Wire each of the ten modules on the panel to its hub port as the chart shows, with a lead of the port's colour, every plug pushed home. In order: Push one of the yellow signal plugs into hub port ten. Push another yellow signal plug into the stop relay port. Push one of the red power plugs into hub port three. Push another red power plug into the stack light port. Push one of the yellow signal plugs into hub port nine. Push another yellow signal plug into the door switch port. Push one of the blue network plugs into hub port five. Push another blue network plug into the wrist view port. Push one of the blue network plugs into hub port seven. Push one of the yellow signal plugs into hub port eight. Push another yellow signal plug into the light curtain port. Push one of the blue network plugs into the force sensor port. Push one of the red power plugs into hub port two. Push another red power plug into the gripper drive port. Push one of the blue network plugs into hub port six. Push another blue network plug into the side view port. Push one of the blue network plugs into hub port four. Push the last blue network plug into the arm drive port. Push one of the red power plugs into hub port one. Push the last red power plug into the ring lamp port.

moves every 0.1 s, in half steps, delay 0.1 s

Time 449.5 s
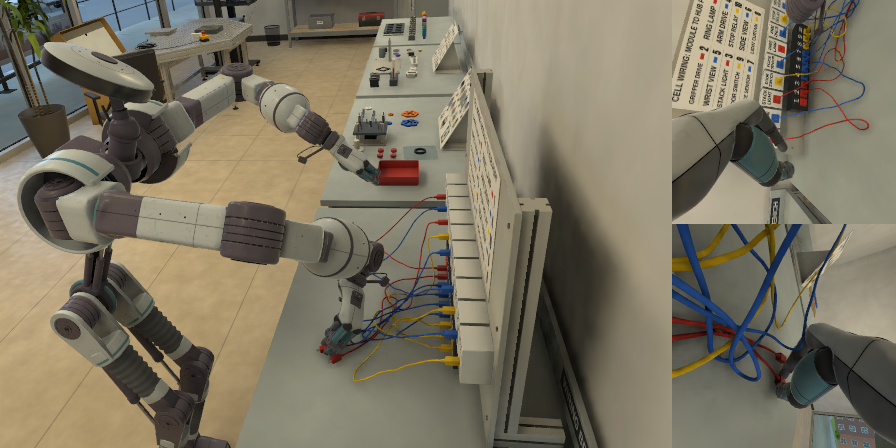C531 R480744508437576485516494401000t521543653i524572655m509554586e452636470 L516691639554576536439506579009t521463653i523421655m509446593e402632729

R499496502t504521493m500500496
R497490503
R496482509499494497500i504478491m500501497
R494476519500488500500
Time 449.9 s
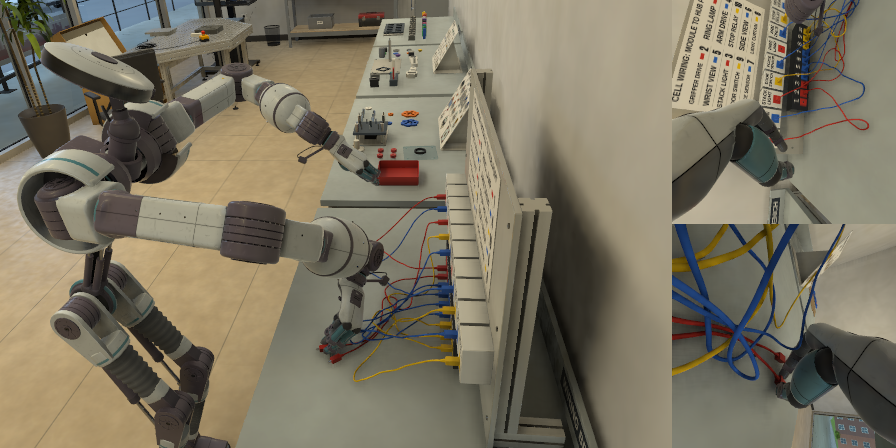C531 R480743508437576485516494401000t520543653i524571655m509554581e452636470 L516691639554576536439506579009t521463653i523421655m509446593e402632729

R491476535500476500500
R489478550500464500500
R486482562500454500500
R485488568500446500500e516468557
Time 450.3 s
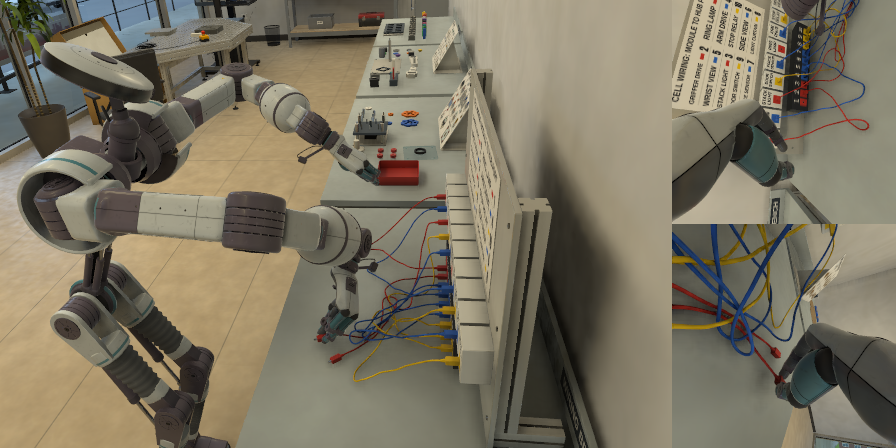C531 R478738514441577475532494406000t520542653i524571655m509555580e453631474 L516691639554576536439506579009t521463653i523421655m509446593e402632729

R484490570500444500500
R483490571500444500500
R484490570500444500500
R489488569500442500500
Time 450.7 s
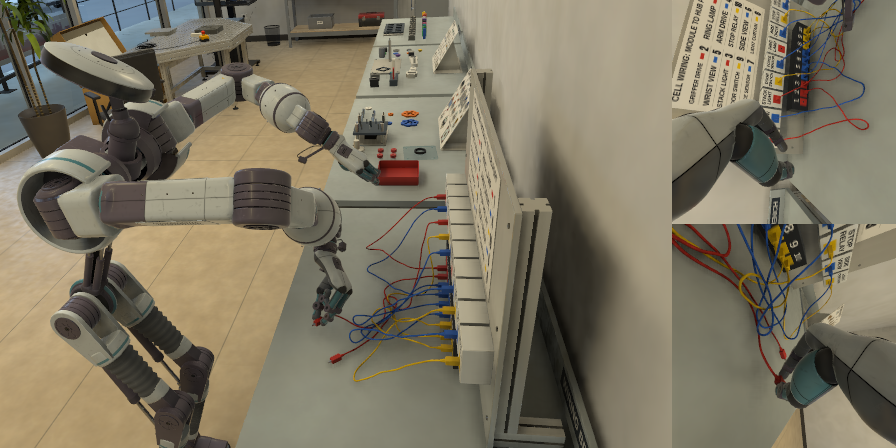C531 R475736528456576453567494426000t520542653i524571655m509555580e457625486 L516691639554576536439506579009t521463653i523421655m509446593e402632729

R492486573500442500500e506464560
R495484575500444500500
R498484574500444500500
R498484574503444499500e498466543
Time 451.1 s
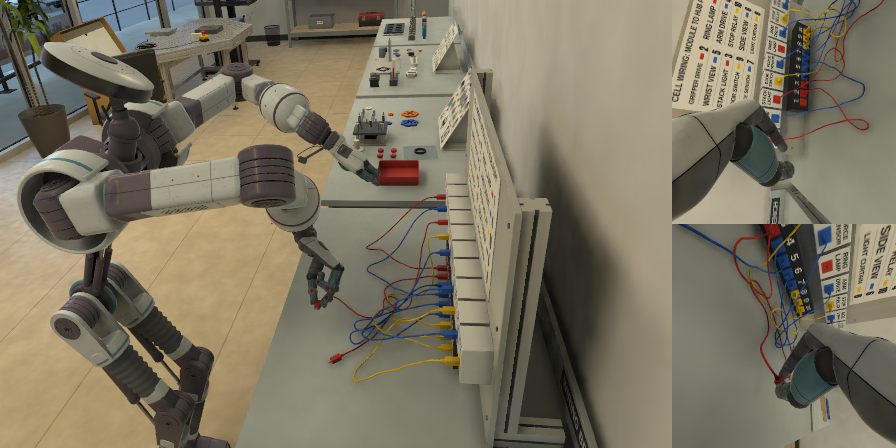C531 R474733543479576438592494461000t520542653i524571655m509555580e458619499 L516691639554576536439506579009t521463653i523421655m509446593e402632729

R499482572503444499500e497468531
R499482570502442501500e499492508
R506480566502442501500e501518478
R514476563502444501500e502534451
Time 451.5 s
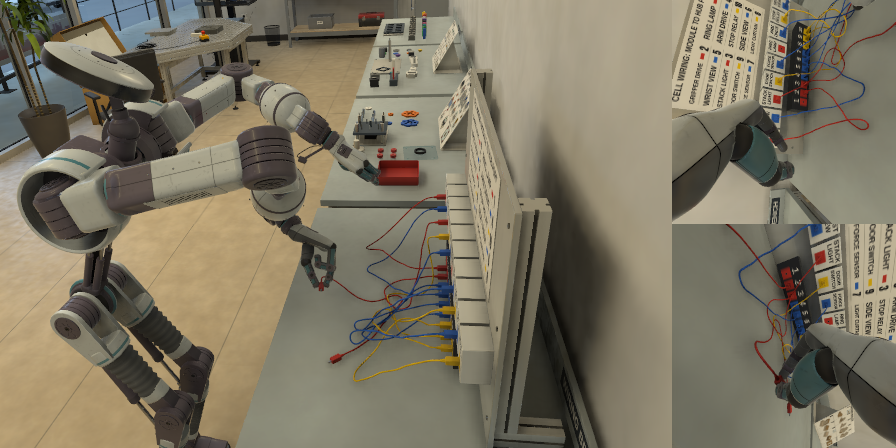C531 R475729559507576435600494503000t520542653i524571655m509555580e458614506 L516691639554576536439506579009t521463653i523421655m509446593e402632729

R525468557502444501500t505522493m500501499e499540429
R535464553503442499500e494544416
R543460552503442499500e490546410
R546458549503442499500e485524421
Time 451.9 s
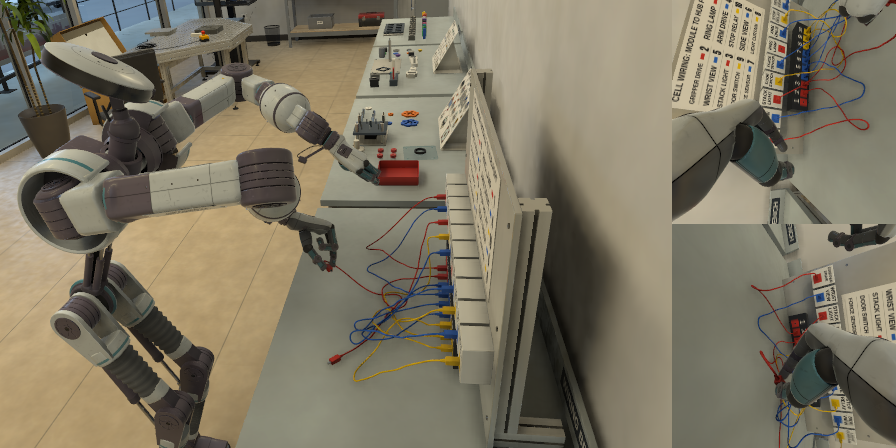C531 R479724571529576442592495539001t521542653i524571655m509556579e458621494 L516691639554576535439506579009t521463653i523421655m509446593e402632729

R549456548503442499500e481486439
R550452549503442499500e478460451
R556460542502446501500e479464453
R569464533502450501500e479468453
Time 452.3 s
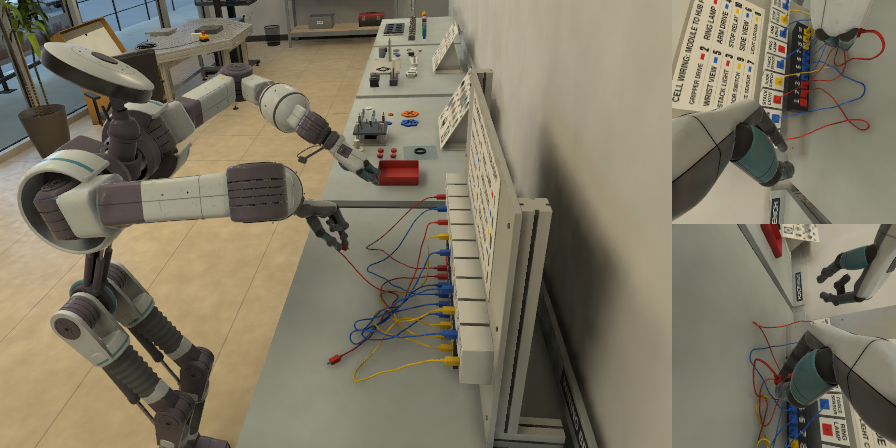C531 R491713585553576462563495577001t521542653i524571655m509556579e455619482 L516691639554576536439506579009t521463653i523421655m509446593e402632729

R581472521504454502500e479474453
R595474507504460502500e481476463
R604484498504464502500e486480476
R607490495504468502500e492482492
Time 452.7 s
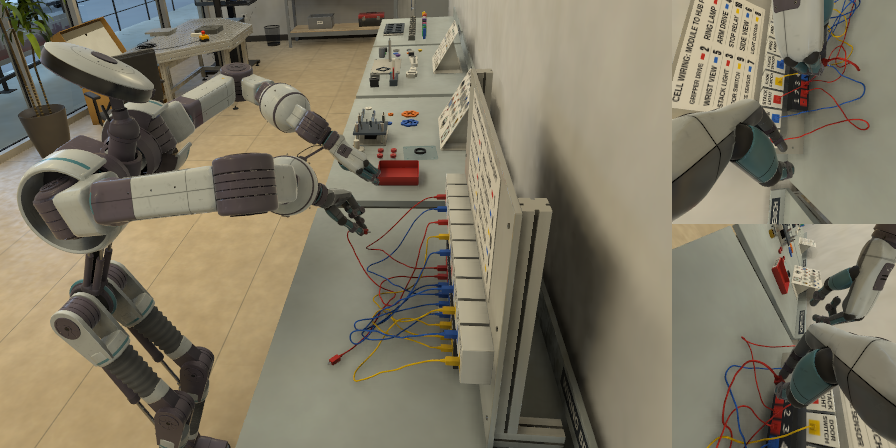C531 R507707592562576481534495594001t521542653i524571655m509556579e451612475 L516691639554576536439506579009t521463653i523421655m509446593e402632729

R604498492504474500500e499490506
R596514490502482501500
R586536488502488501500
R577548489
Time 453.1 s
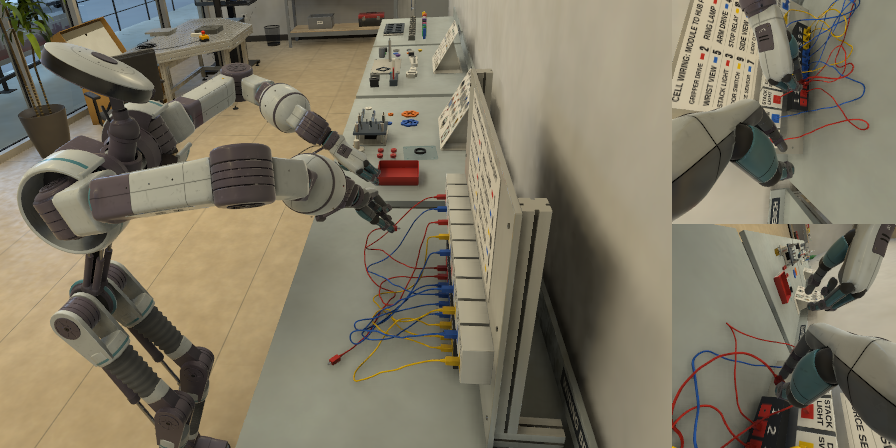C531 R528707592564576494515495599001t521542653i524571655m509556579e451609478 L516691639554576536439506579009t521463653i523421655m509446593e402632729

R571562488
R568562489
R561564490
R558562489
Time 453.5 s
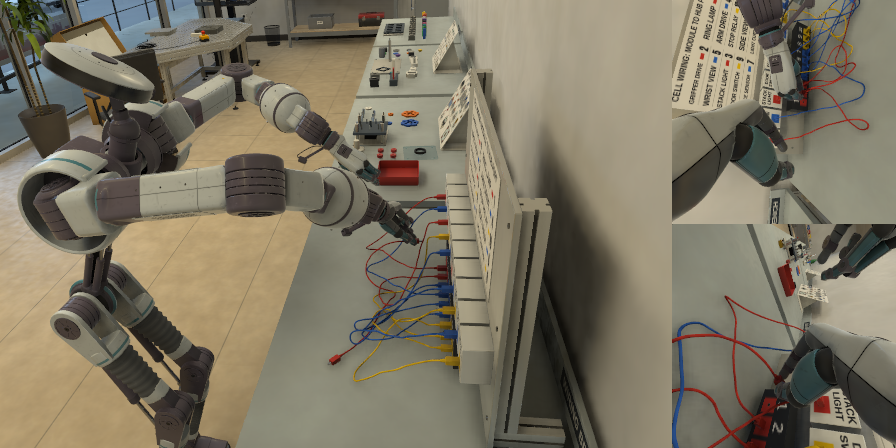C531 R542718590564577496513494599001t521542653i524571655m509556579e455619483 L516691639554576536439506579009t521463653i523421655m509446593e402632729

R548556491
R539546491501500498500t503522492i504478491
R528534495
R517522497
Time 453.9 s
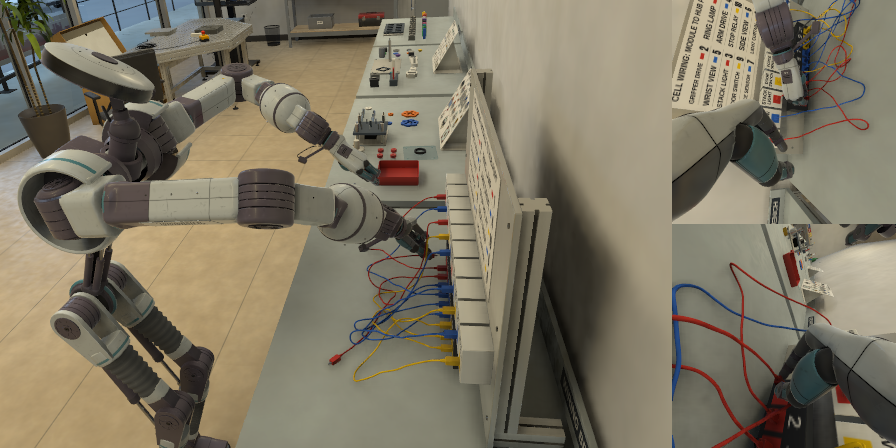C531 R554731589564576497512494599001t521542653i524571655m509556579e458629489 L516691639554576536439506579009t521463653i523421655m509446593e402632729

R508510497
R503504499500500500500
hold
hold
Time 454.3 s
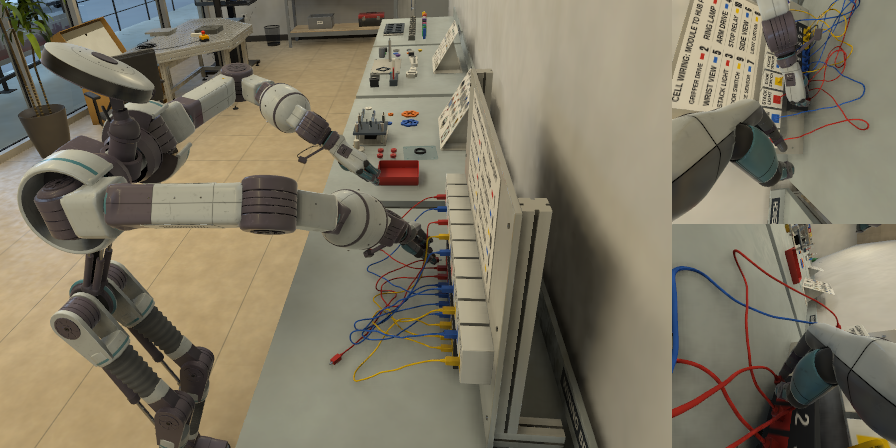C531 R557734588565576497512494599001t520542653i524571655m509556579e458632490 L516691639554576536439506579009t521463653i523421655m509446593e402632729

hold
hold
hold
hold
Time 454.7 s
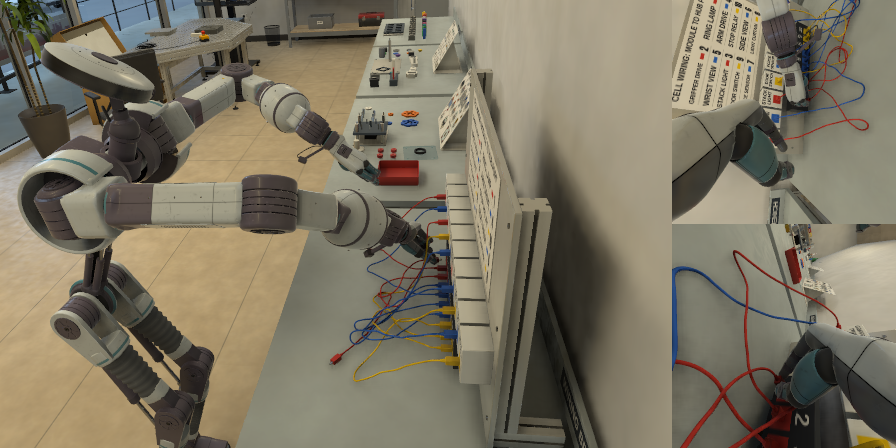C531 R557734588565576497512494599001t520542653i524571655m509556579e458632490 L516691639554576536439506579009t521463653i523421655m509446593e402632729

R504502500499506502500
R509502500501512503500
R508500501
R506500501500504500500
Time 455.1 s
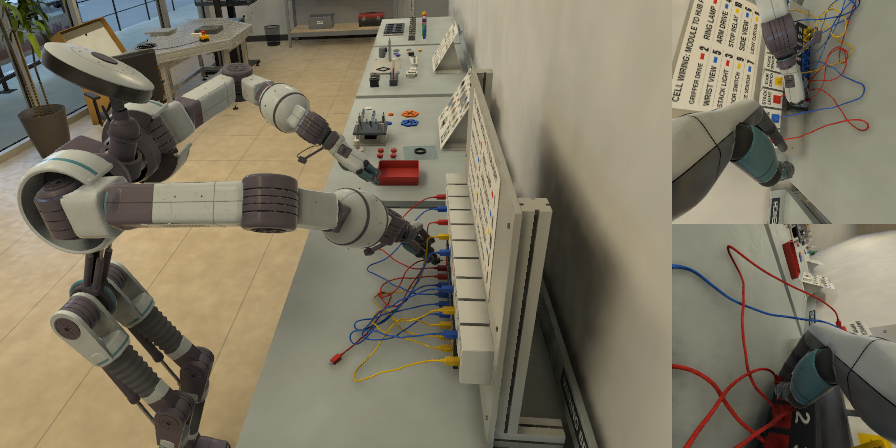C531 R558734588563577494518494598001t520542653i524571655m509556579e458632491 L516691639554576536439506579009t521463653i523421655m509446593e402632729

R507498499
R507500499
R507500499
R506500501
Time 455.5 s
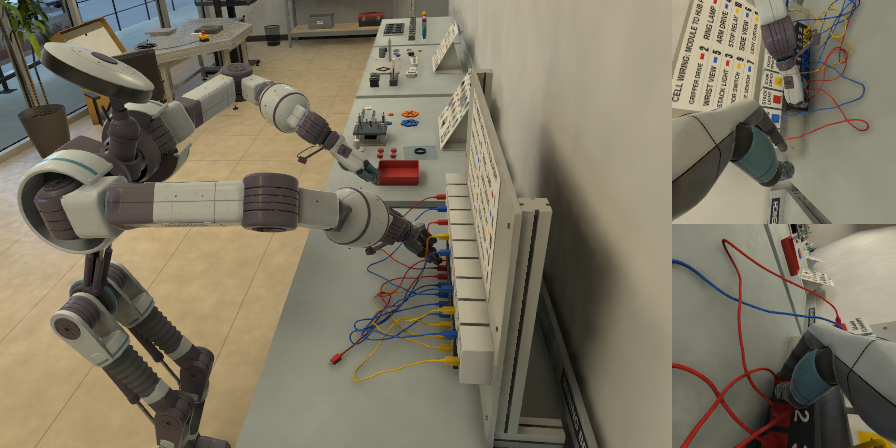C531 R559734588563577493518494598001t520542653i524571655m509556579e459632492 L516691639554576536439506579009t521463653i523421655m509446593e402632729

R507500499
hold
R505500498
hold
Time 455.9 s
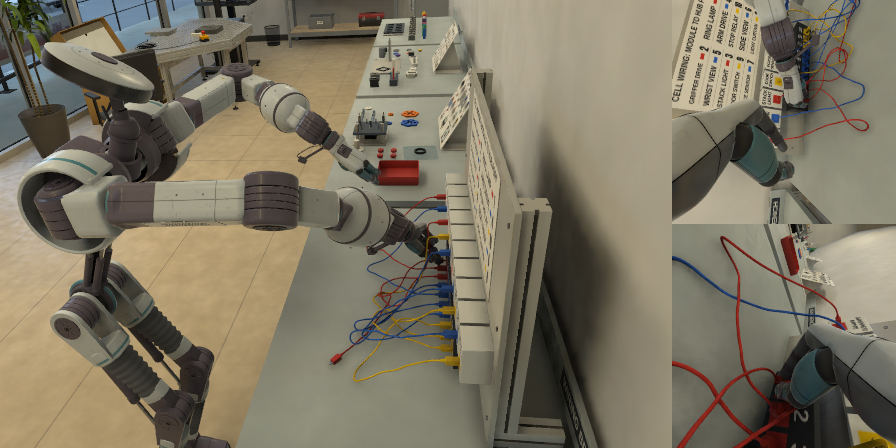C531 R560734588563577493518494598001t520542653i524571655m509556579e459632493 L516691639554576536439506579009t521463653i523421655m509446593e402632729

R505502498
R504502500
hold
hold
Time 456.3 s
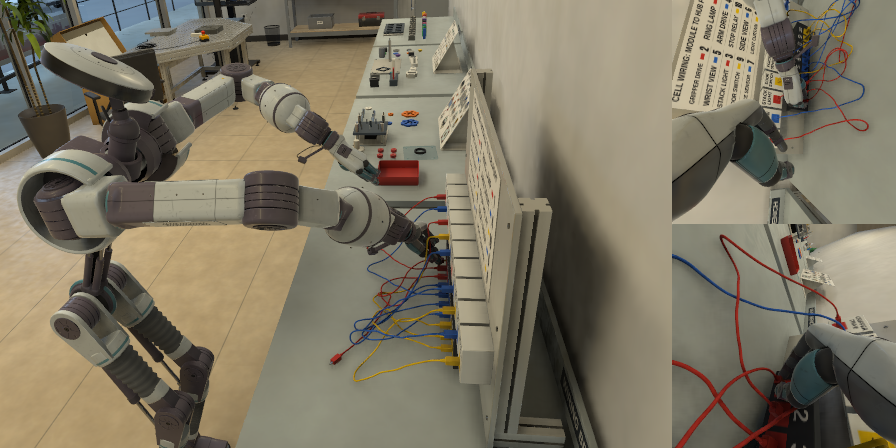C531 R561734588563577493518494598001t520542653i524571655m509556579e459632494 L516691639554576536439506579009t521463653i523421655m509446593e402632729

R510502498
R517502497
R522502495
R524504495
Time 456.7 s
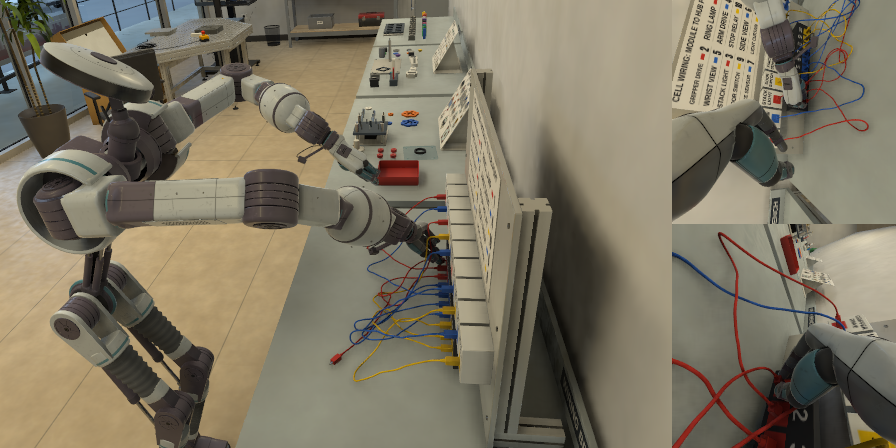C531 R561734588563577493518494598001t521542653i525571655m509556579e459632495 L516691639554576536439506579009t521463653i523421655m509446593e402632729

R522506495
R515504496
R509504495
R502504496
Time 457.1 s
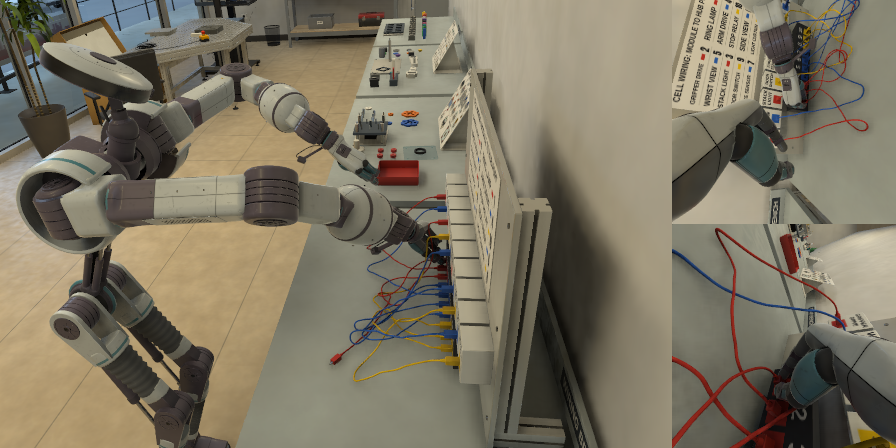C531 R563734588563577493518494598001t522541653i525570655m509556579e459631497 L516691639554576536439506579009t521463653i523421655m509446593e402632729

R499504497
hold
R499502497
hold
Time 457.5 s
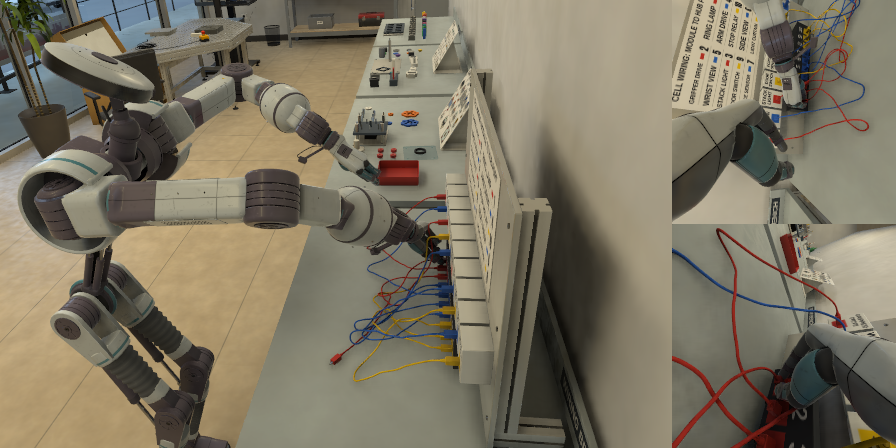C531 R562734588563577493518494598001t521542653i525571655m509556579e459632495 L516691639554576536439506579009t521463653i523421655m509446593e402632729

hold
Rt503522493
Rt503516495i503485494m500500502
Rt501504499i500498499m500499508
Rt501496500i499507500m500499509
R500502500t501495501i498507500m500499505
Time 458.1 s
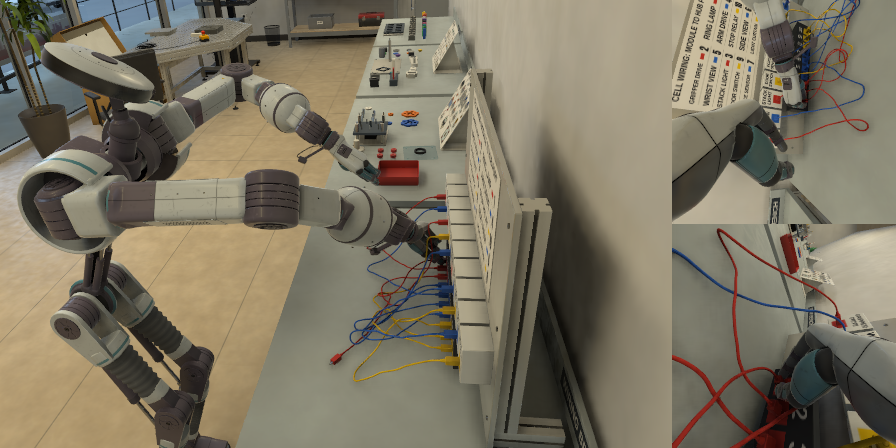C531 R562734588564577493518494598001t520542653i525572655m509556582e459632495 L516691639554576536439506579009t521463653i523421655m509446593e402632729

Rt501495501i498507500m500500503
Ri499503500m500500503
Rt500499500
Ri500499500m500500503
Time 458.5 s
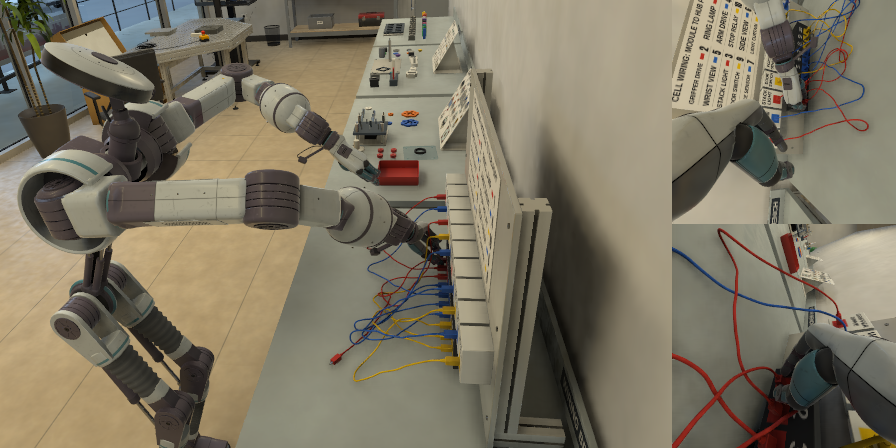C531 R562735588563577493518494598010t521537653i523580655m509555589e459632495 L516691639554576536439506579009t521463653i523421655m509446593e402632729

R497494501
R493488501m500500502
R486476502
R477464503
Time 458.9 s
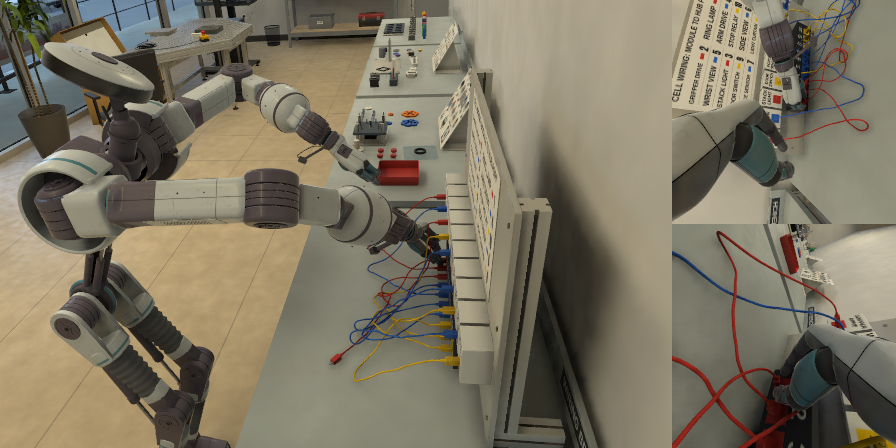C531 R562733588563577493518494598010t521537653i523579655m509555592e459631494 L516691639554576536439506579009t521463653i523421655m509446593e402632729

R467448505
R458440505
R453434507e486434483
R449432506
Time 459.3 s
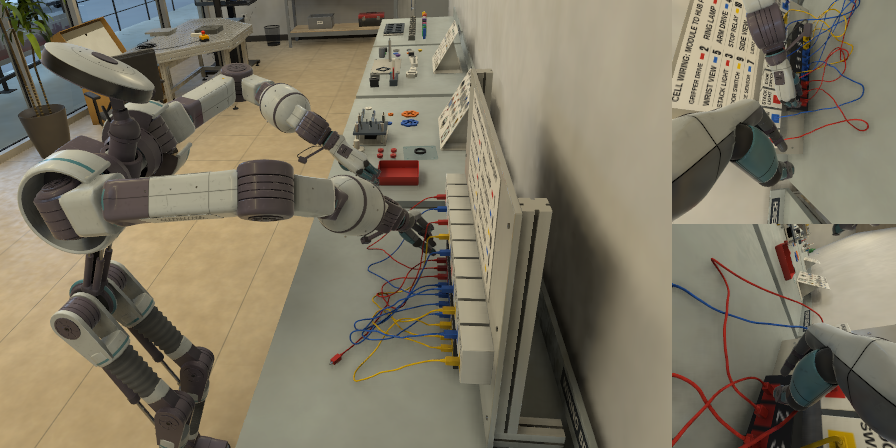C531 R555723589564577493518494598009t521537653i523579655m509555592e457623489 L516691639554576536439506579009t521463653i523421655m509446593e402632729

R448430508
R448432508e480450471
R449436501499504502500e482478457
R449448492499510502500e482488452
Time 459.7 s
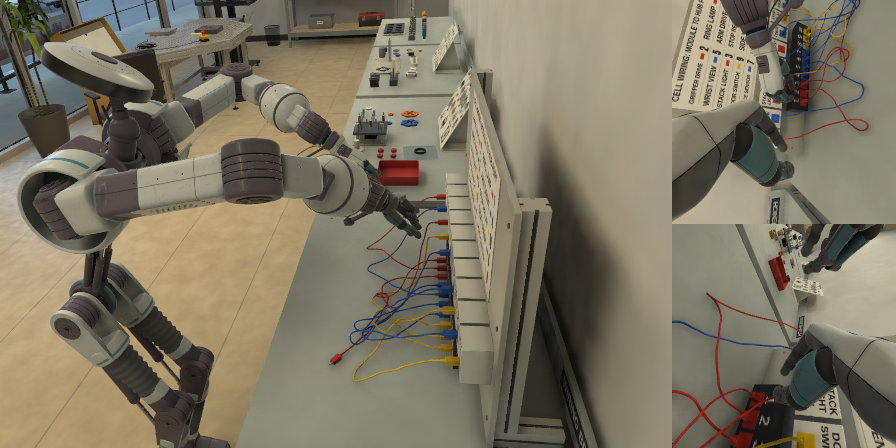C531 R544708590564577493518494598009t521537653i523579655m509555592e453610484 L516691639554576535439506579009t521463653i523421655m509446593e402632729

R450470475499522502500e485498456
R453486459500532500500e487514455
R453508444500544500500e491528457
R455522434500552500500e495526472
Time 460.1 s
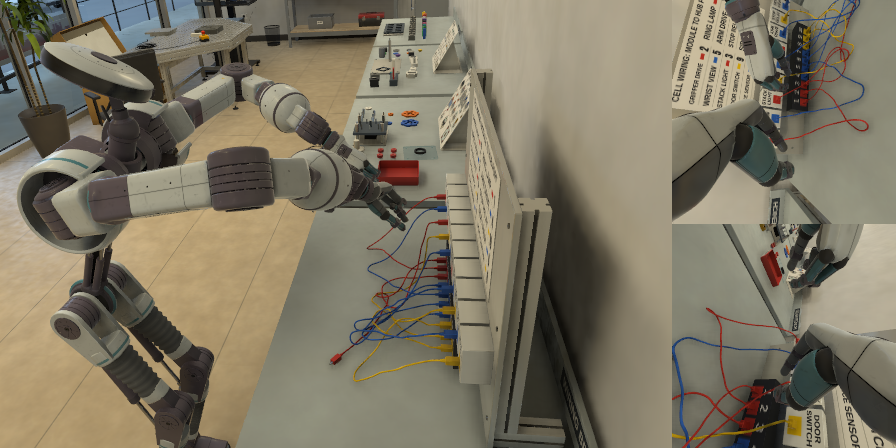C531 R533701584562577483533494594010t521537653i523579655m509555592e450610473 L516691639554576535439506579009t521463653i523421655m509446593e402632729

R456528428500556500500e498522484
R459528425498556499500e500520489
R457530424497556501500e503520497
R456530426497556501500e506514507
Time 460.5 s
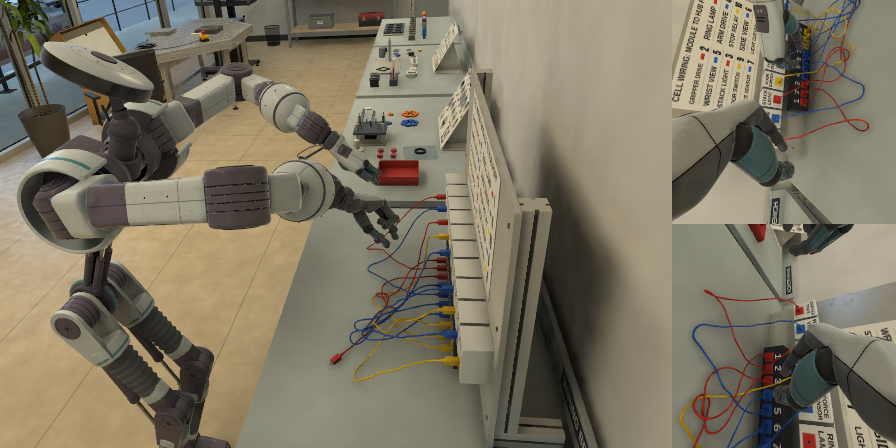C531 R523705568551577462566493575010t521537653i523579655m509555592e449616467 L516691639554576535439506579009t521463653i523421655m509446593e402632729

R459526425496558500500e507514510
R460530423496558500500e509522510
R460530423497556501500e506524505
R459532420497556501500e504526500
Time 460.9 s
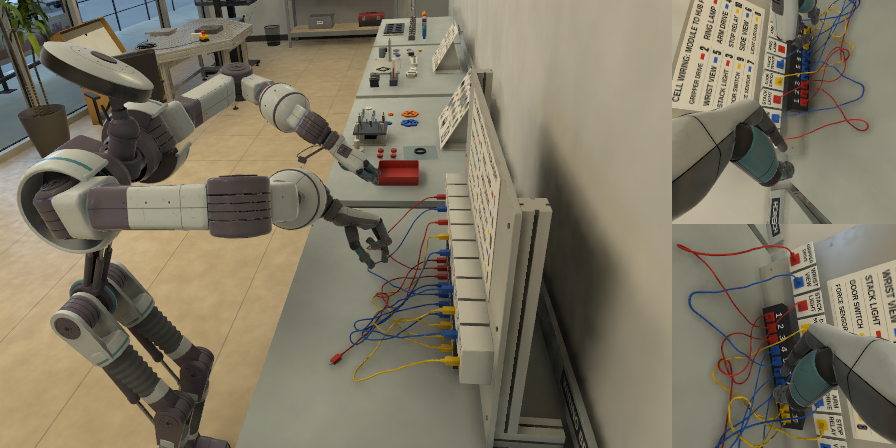C531 R513711551531577445591494542010t521537653i523579655m509555592e449620467 L516691639554576536439506579009t521463653i523421655m509446593e402632729

R462530419497558501500e505522504
R462528419497558501500e504512506
R460528419497558501500e501518498
R461530417497558501500e498530486
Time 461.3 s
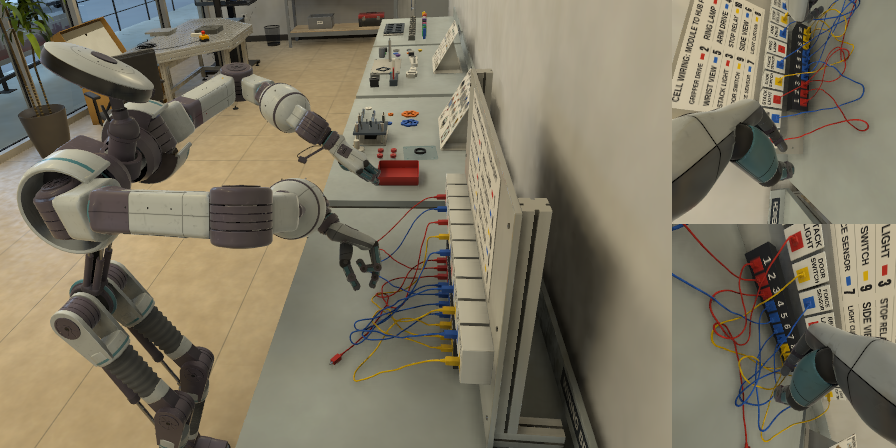C531 R504717533506578437600494502010t521537653i523579655m509555592e449624466 L516691639554576536439506579009t521463653i523421655m509446593e402632729

R461530415497556501500e494532480
R461530415497556503500e495510487
R463528416497556501500e493490490
R464530423497552501500e494484493
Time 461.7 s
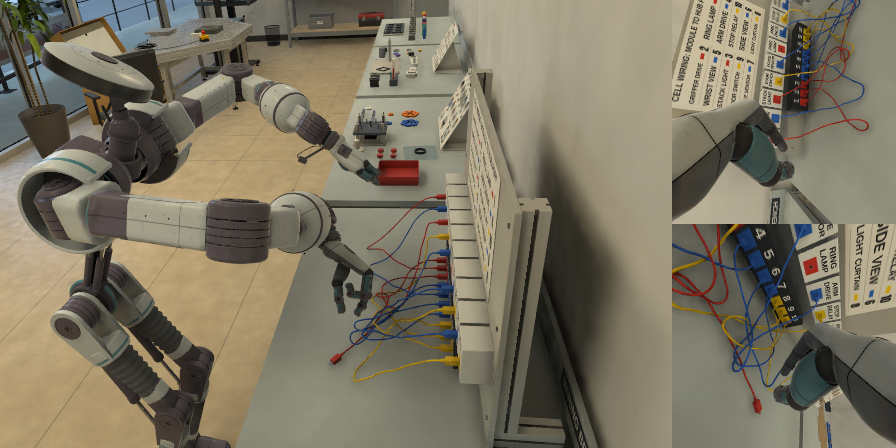C531 R494723515480577440592494462010t521537653i523579655m509555592e448628461 L516691639554576536439506579009t521463653i523421655m509446593e402632729

R470528434497544501500e497488497
R478528451499532502500e497504492
R489522471499520502500e497510492
R496516485500510500500
